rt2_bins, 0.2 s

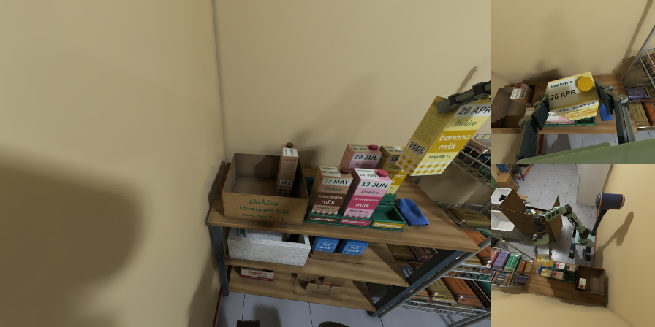R 437 -334 431, 72 9 -69, 13 -99 1, 88. Base. Head 4 35. Camera 8 139 553, 81 5 -58, 6 -100 0

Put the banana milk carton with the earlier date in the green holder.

0 128 126 92 128 128 110 110 128 128 128 128 128
